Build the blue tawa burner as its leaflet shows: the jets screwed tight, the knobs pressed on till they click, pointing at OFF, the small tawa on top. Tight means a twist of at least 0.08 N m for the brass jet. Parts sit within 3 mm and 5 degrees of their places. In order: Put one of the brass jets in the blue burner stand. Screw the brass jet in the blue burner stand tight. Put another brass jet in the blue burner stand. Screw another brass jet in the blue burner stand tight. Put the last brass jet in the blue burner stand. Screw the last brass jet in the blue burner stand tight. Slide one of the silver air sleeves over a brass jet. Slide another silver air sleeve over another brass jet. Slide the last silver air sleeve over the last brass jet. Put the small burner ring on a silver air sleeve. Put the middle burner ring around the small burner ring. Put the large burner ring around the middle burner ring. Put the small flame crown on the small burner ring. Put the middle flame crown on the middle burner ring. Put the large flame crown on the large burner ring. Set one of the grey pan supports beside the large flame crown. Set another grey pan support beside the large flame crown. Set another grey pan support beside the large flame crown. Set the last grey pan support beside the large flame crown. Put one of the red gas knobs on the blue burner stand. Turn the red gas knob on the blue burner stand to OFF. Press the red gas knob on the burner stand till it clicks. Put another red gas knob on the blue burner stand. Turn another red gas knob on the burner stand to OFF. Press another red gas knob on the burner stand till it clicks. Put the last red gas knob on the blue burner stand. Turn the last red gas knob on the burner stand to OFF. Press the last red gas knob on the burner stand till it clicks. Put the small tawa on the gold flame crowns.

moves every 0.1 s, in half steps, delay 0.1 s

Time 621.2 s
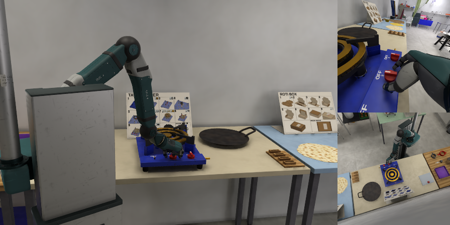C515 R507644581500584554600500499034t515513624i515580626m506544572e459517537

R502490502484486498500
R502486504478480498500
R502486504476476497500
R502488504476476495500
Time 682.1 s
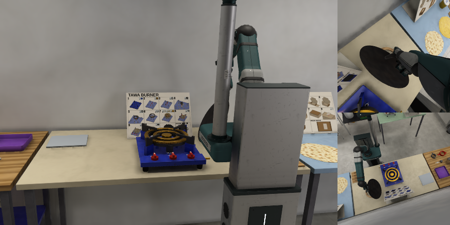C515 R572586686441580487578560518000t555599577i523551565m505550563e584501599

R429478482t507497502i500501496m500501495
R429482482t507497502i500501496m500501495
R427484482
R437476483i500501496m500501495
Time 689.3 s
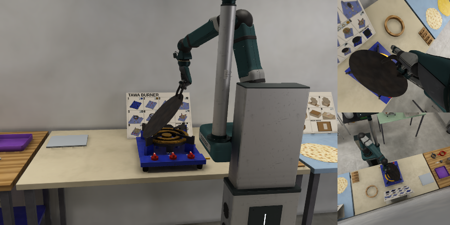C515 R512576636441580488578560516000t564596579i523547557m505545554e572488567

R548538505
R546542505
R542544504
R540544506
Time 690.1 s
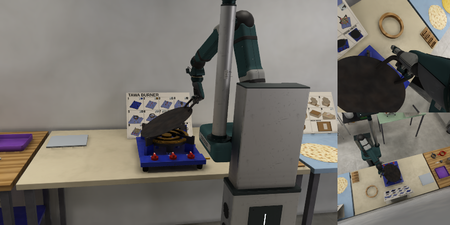C515 R529597639441580488578560516000t564597579i523547557m505545554e573489572

R528552505
R526554505
R526554505
R524554503
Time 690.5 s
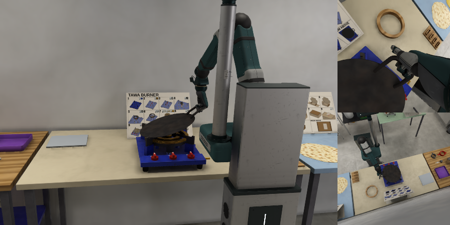C515 R535610640441580488578560516000t564597579i523547557m505545554e572491579

R520552502
R516544502
R512532501
R506514499
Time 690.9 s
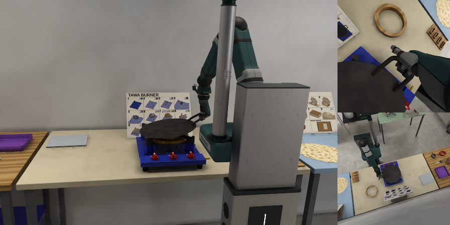C515 R538620641441580488578560516000t564597579i523547557m505545554e570494585

hold
hold
hold
R500496500500498496500
R496496498
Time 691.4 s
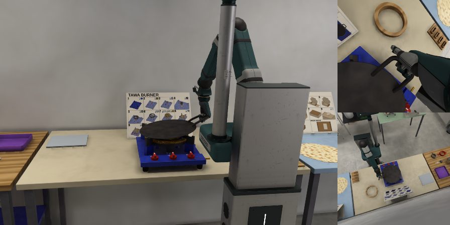C515 R538621641441580488578560516000t564597579i523547557m505545554e570495586

R494496497500498496500
R494494497
R496496498500498496500
hold
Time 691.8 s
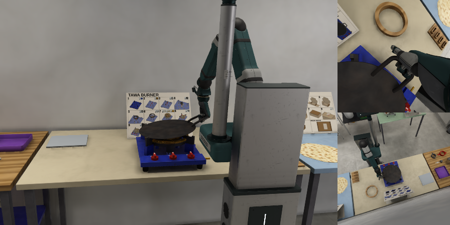C515 R537621640441580487578560516000t564597579i523547557m505545554e570495586

R500496500
hold
R500496500
R500500504
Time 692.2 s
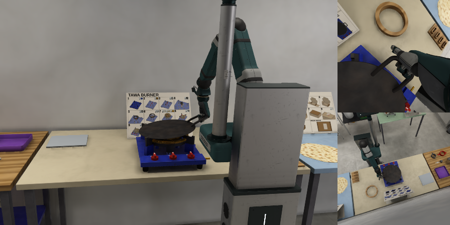C515 R537621640441580487578560516000t564597579i523547557m505545554e570495586

R497506506
R499510506
R504514502
R506516501
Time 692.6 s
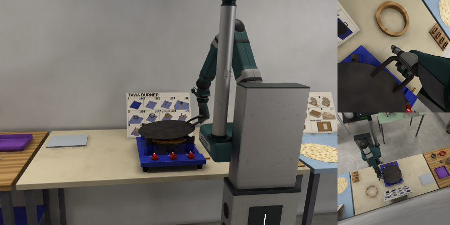C515 R537624642441580487578560517000t564596579i523547557m505545554e569496588

R506516501502502496500
R506516501
R504514498
R504514498500500496500
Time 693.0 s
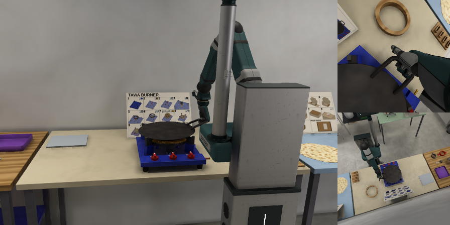C515 R538628642441580488578560516000t564596579i523547557m505545554e568498591

R502512500
R502504500
hold
hold
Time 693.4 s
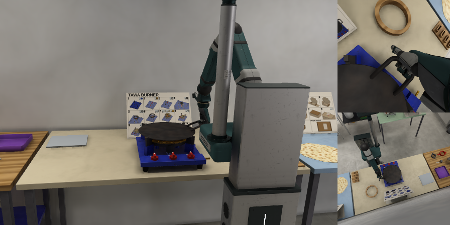C515 R538630642441580488578560516000t564596579i523547556m505545554e568499592

hold
R502496500
hold
hold
hold
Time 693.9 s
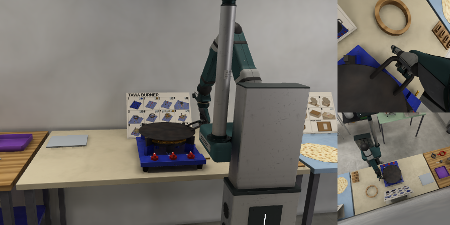C515 R538630642441580488578560516000t564596579i523547556m505545554e568499592

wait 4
R500500500500500500500i500501497m500502497
Ri499498509m500498511
Ri499508533m500506537
Ri500530547m499535555
Ri501536537m499540544
Rt500499500i501526516
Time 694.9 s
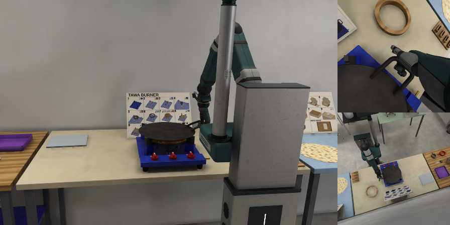C515 R538630642441580488578560516000t564596580i522560597m504560601e568499592

R500500498i500513504m501515504
hold
Ri500502500
hold
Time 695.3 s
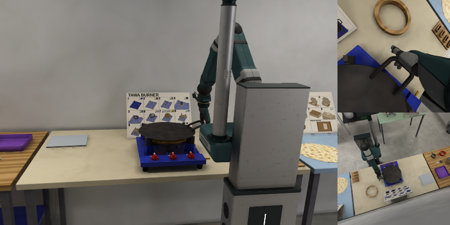C515 R538630642441580488578560516000t564596579i523580605m505583611e568499592

Rt500500501
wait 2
R518498504
R535490508
R541468508
R537444508
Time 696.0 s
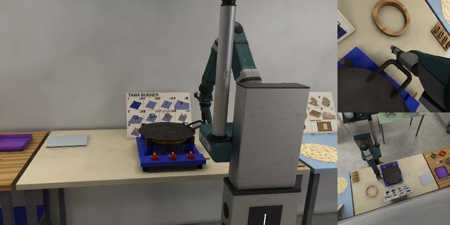C515 R543628643441580488578560516000t564596580i523580605m505584611e571497590

R524422505
R508410501
R500404500
R500402500
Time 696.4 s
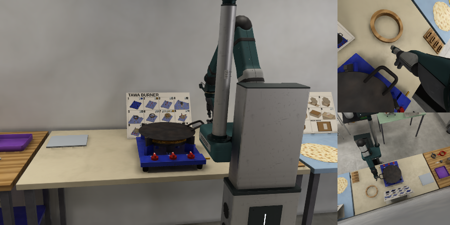C515 R547611644441580488578560516000t564596580i523580605m505584611e577490578

R500402500
R500408500
R500442500
hold
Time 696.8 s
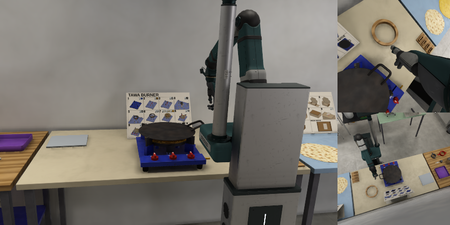C515 R547591643441580489578560516000t564596580i523580605m505584611e580487568

hold
hold
R500500500
hold
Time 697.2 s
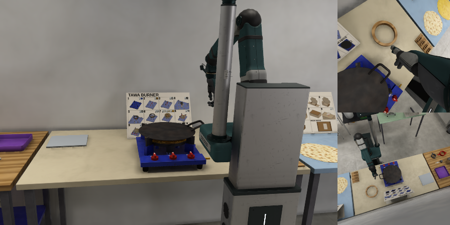C515 R547590644441580488578560516000t564596580i523580605m505584611e580487568

hold
hold
hold
hold
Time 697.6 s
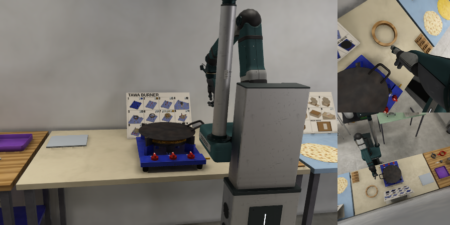C515 R547590644441580488578560516000t564596580i523580605m505584611e580487568

hold
hold
hold
hold
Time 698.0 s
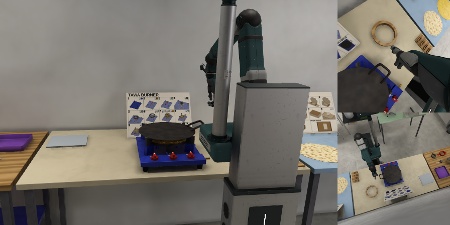C515 R547590644441580488578560516000t564596580i523580605m505584611e580487568

done
